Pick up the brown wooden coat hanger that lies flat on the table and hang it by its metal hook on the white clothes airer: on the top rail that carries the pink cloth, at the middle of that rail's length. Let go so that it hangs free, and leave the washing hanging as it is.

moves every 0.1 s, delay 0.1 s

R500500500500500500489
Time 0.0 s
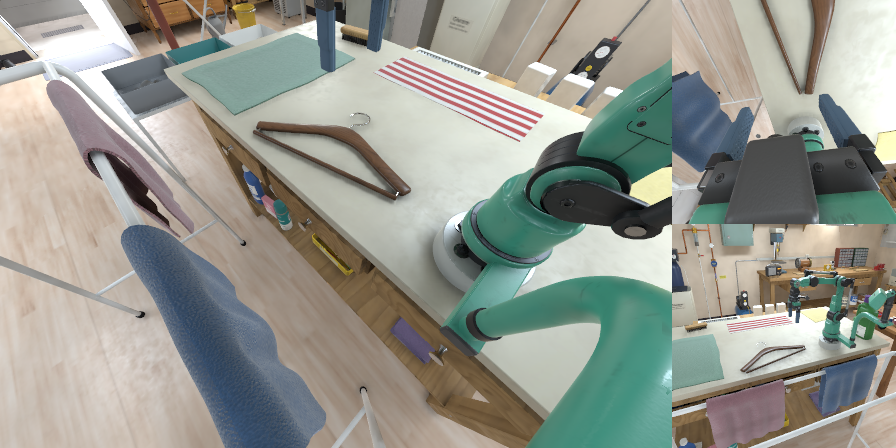C557 R503532335500600500572500569076

R501506507500499500500
R502516519500498500500
R502525529500498500500
R503531536500497500500
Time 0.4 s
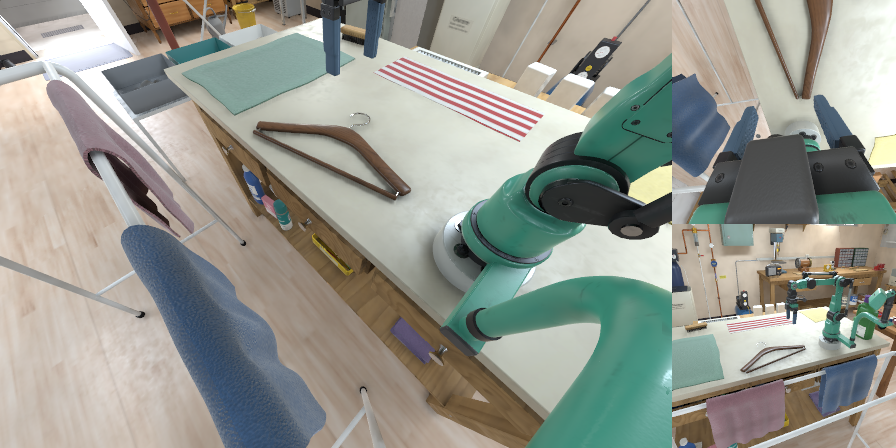C557 R503536340500600500571500570065

R503535538500496500500
R503537537500496500500
R503539535500497500500
R503541534500497500500
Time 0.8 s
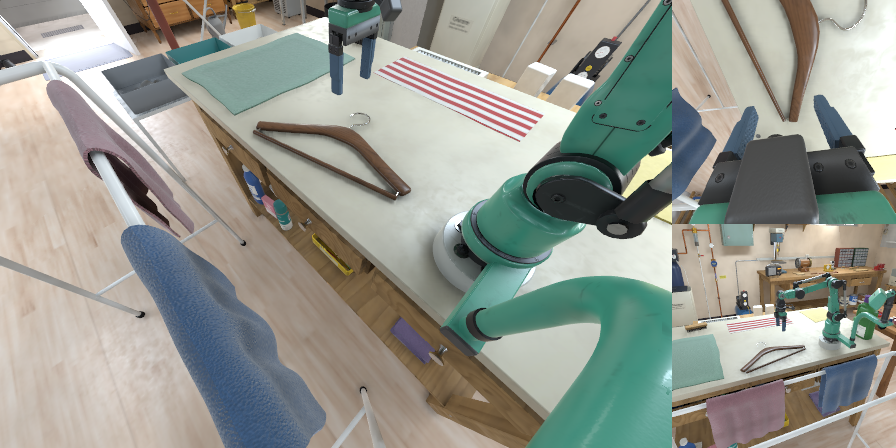C557 R504551355500600500567500574065

R503543532501496500500
R502544528501496500500
R502540522500497500500
R501534515500498500500
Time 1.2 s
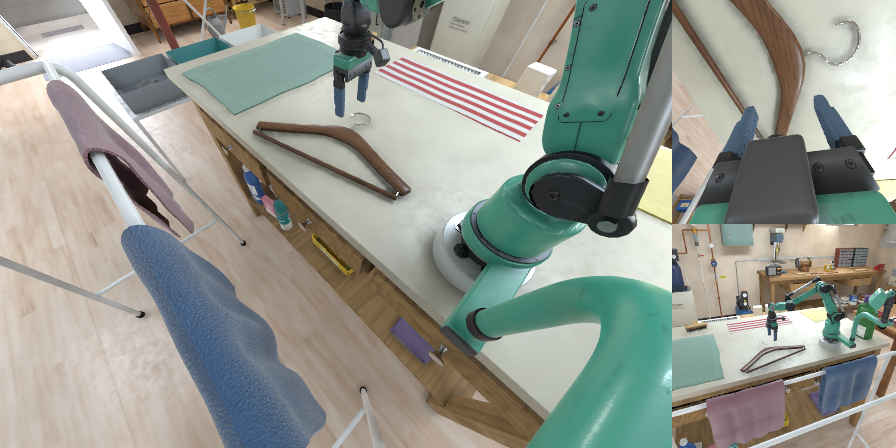C557 R505569368500600500563500577065

R501523509
R500510504500499500500
R500502501
hold
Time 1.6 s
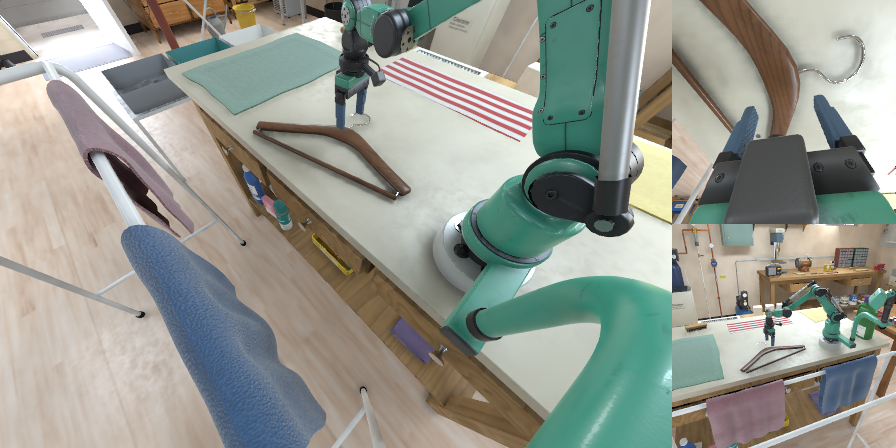C557 R505577371500600500562500579065

hold
R500506500
R500517500
R500525500
R500527500
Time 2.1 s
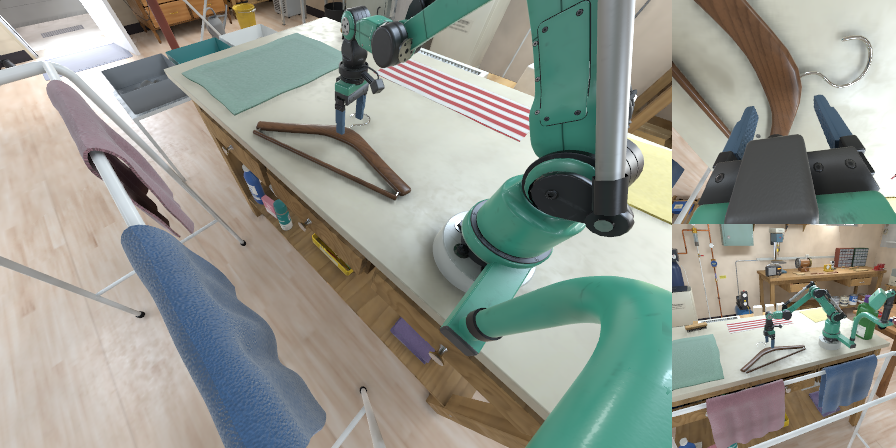C557 R506582371500600500562500579065

R500524500
R500517500
R500509500
hold
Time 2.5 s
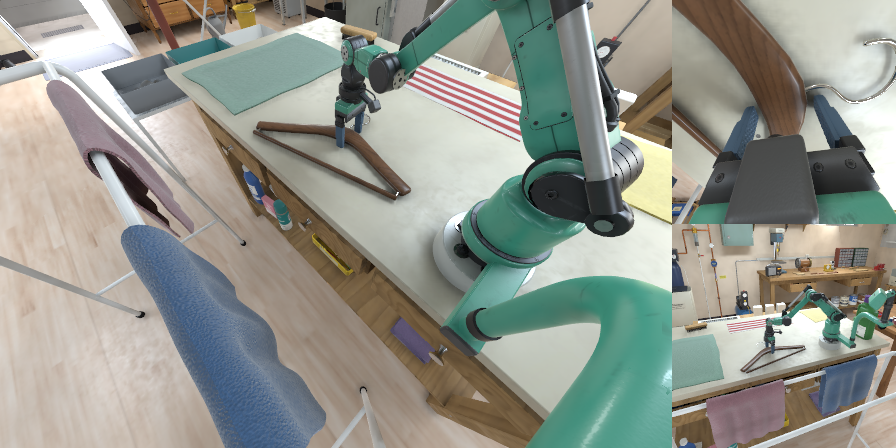C557 R506591371500600500562500579065

R500502500500500500460
R500502500500500500460
R500502500500500500460
hold
R500502500500500500460
R500502500500500500490
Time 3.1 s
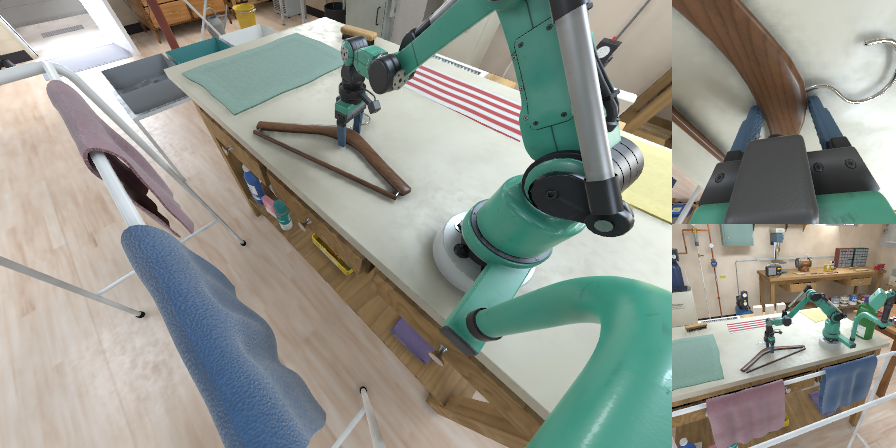C557 R506591371500600500562500579051

R500502500500500500490
R500498500500500500490
R499492500
R498480499
R497469497
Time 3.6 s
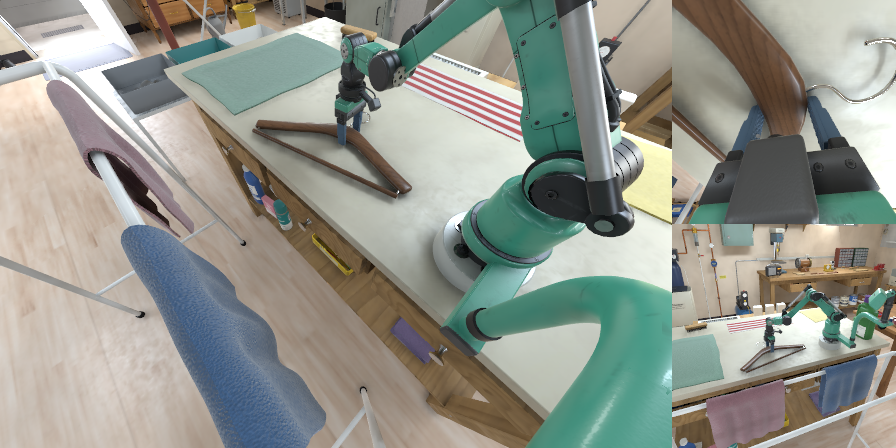C557 R505588371500600500562500579051

R495467495
R494471494
R495481495
R497492498
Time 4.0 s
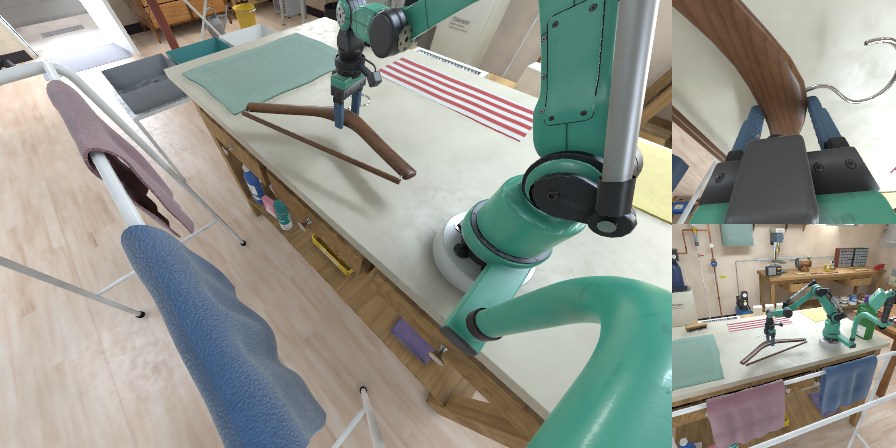C557 R503576369500600500562500579051

hold
R500500500
hold
R498498498502498500500
R494494495506494500500
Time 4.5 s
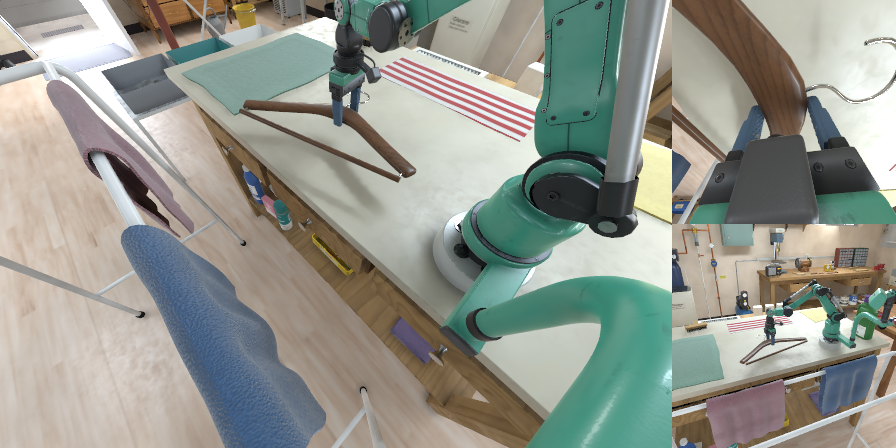C557 R503575369500600500562499579051

R491491491510490500500
R489489489512487499500
R487488488513487499500
R486487488514487499500
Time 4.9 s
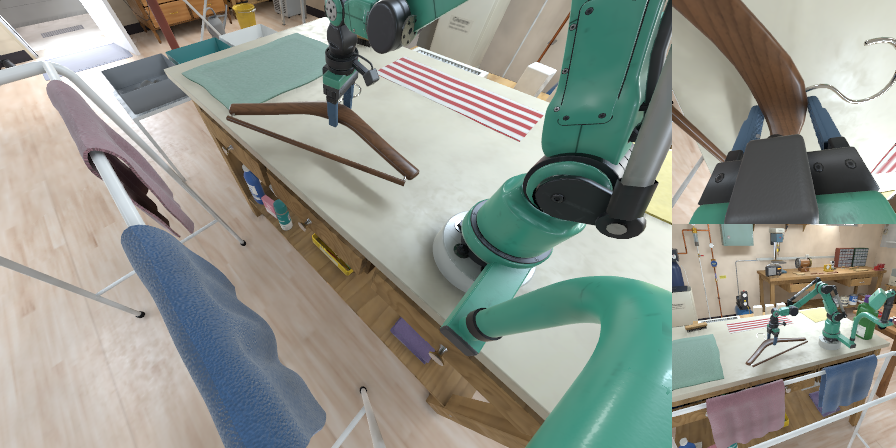C557 R499571365500599516549486586051

R487487488514486499500
R487487488514486500500
R486488488514487500500
R486488487514487499500
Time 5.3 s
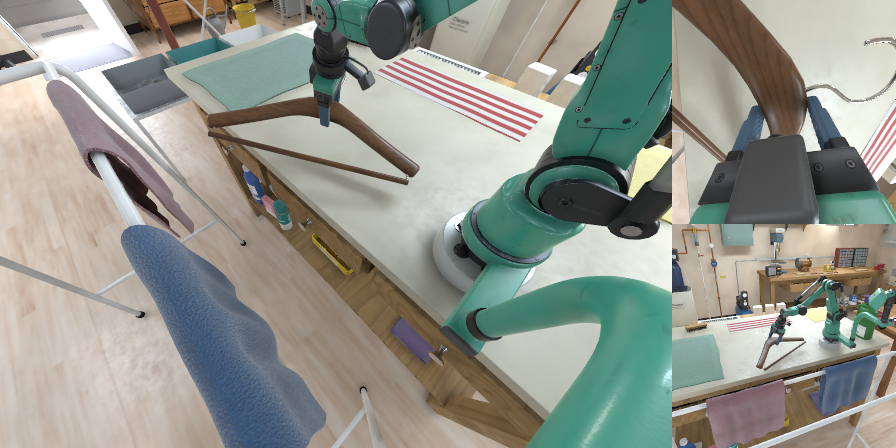C557 R493566360495593535531468589051

R486489487513487499500
R485490487513486500500
R485490487514487500500
R485490487515487500500
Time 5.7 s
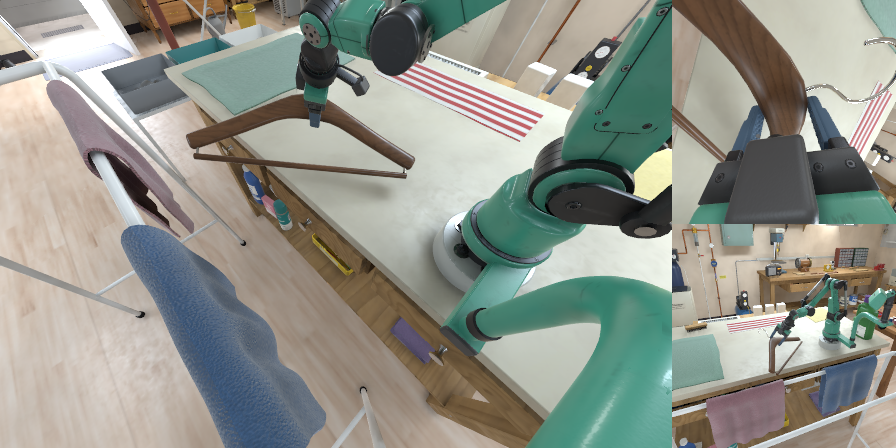C557 R487561355488585552513450585051

R485491487514487500500
R484492487514486501500
R483493487514487501500
R482493487514487501500
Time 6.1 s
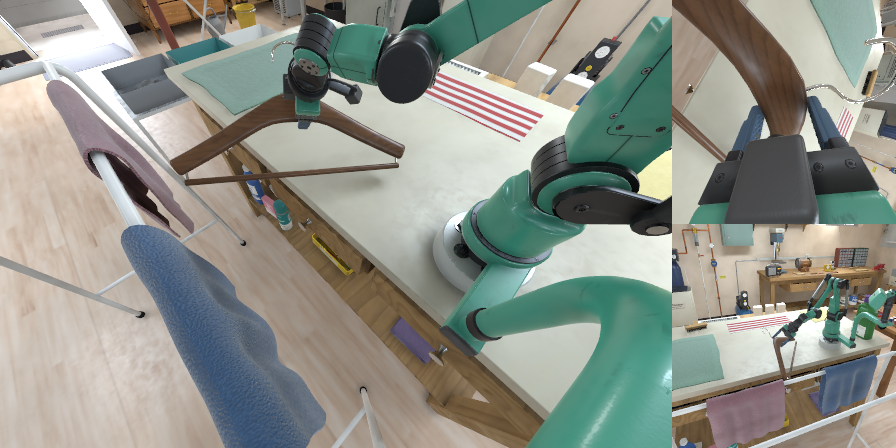C557 R481557349476572565498432574051

R481494486514487501500
R481495486514487501500
R480497486514487501500
R480497486514487502500
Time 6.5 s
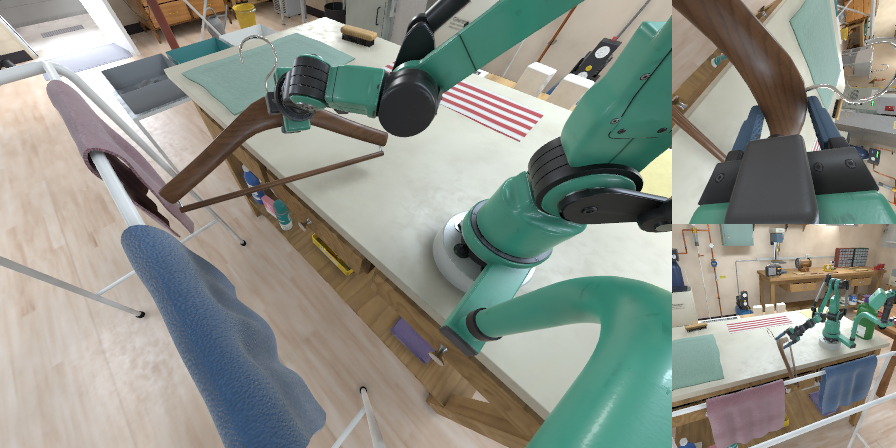C557 R472555343461557573486418556051

R479498486515488502500
R479498485515488502500
R479499485514487502500
R479499484514487502500
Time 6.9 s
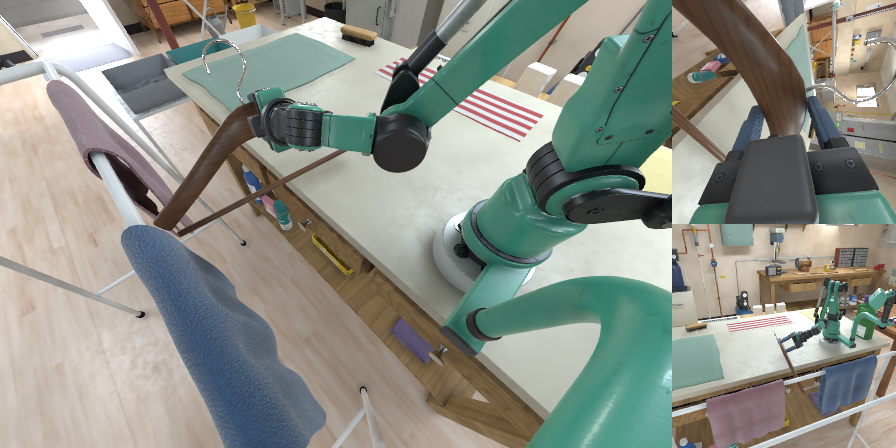C557 R464554337446539575481408534051

R478500484514487502500
R478500484514487502500
R478500484514487502500
R478501484515487502500
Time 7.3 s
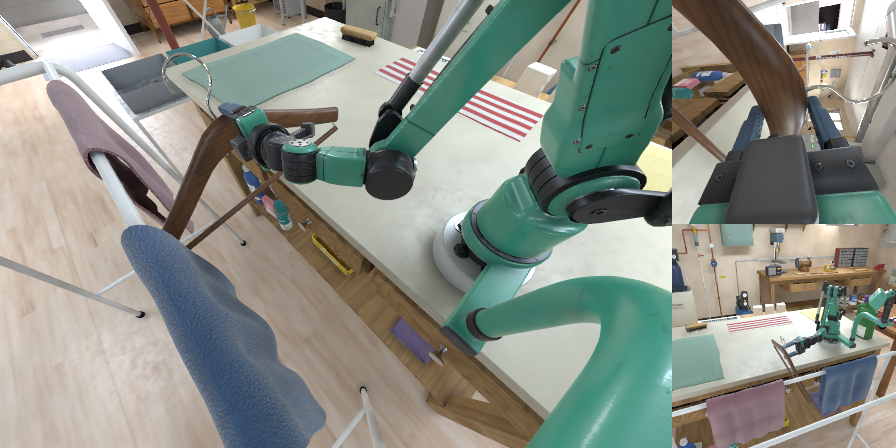C557 R454554330432522569479403510051

R478501484515487502500
R478501483515487502500
R478502483514488502500
R478502483514488503500
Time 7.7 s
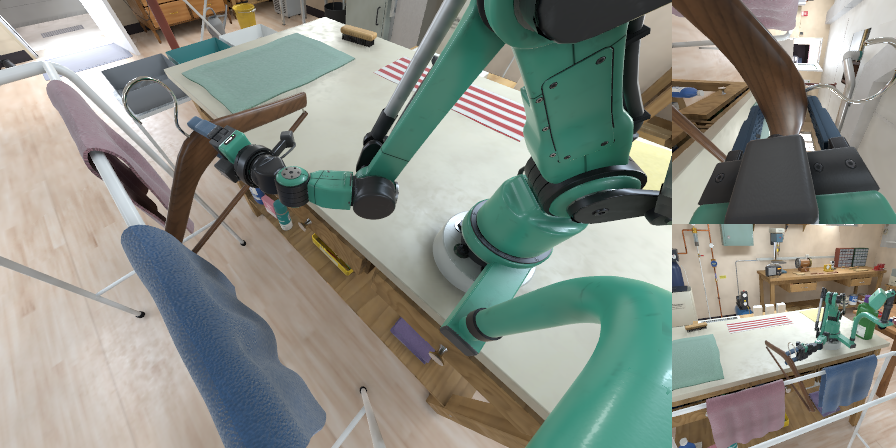C557 R445555323419506558483403485051

R481502485513489502500
R484502487511490502500
R490501491507494501500
hold
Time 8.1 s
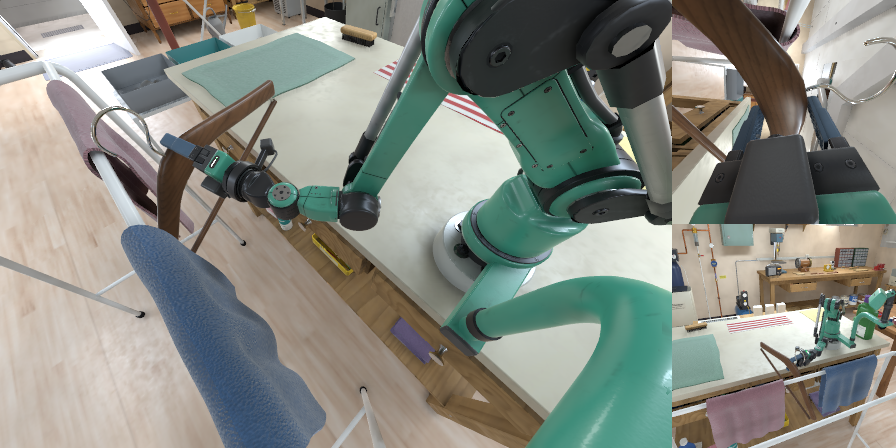C557 R437556317411494545489406466051

hold
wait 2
R499501500
R493507495497498501500
R487514490493496503500
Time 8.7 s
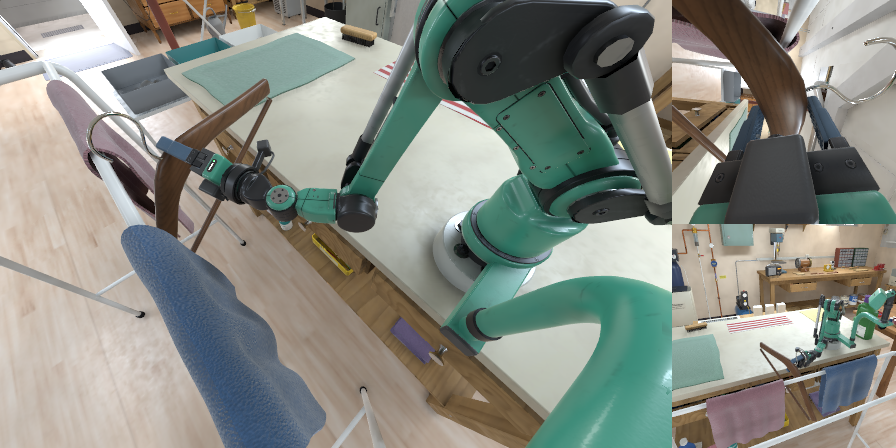C557 R437556316411493544490407465051

R482519486490495503500
R480523484489494503500
R481524485488493503500
R484524486489494503500
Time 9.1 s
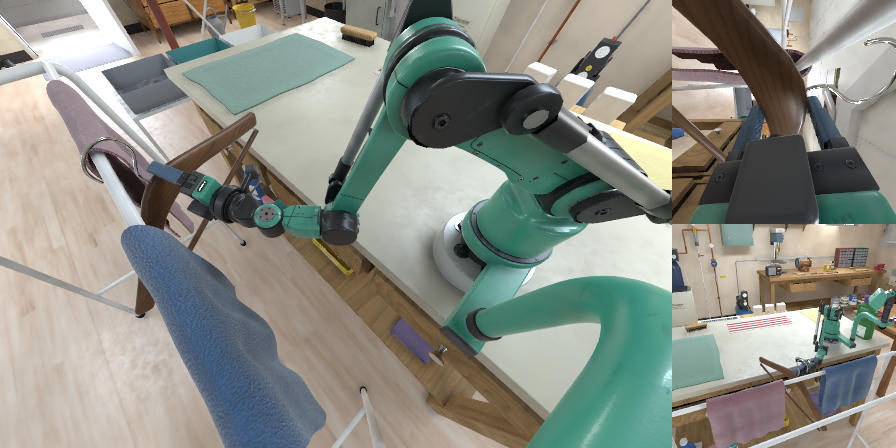C557 R429565310408495538496402479051

R487524488490495502500
R491524491492496502500
R494521494494497501500
R496516496496498501500
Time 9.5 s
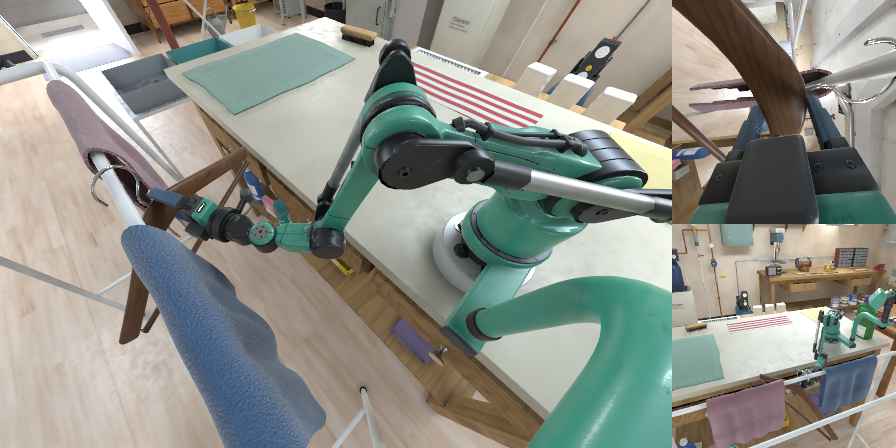C557 R424575305405497532501400492051

R498510499
R499507500
hold
R500501500
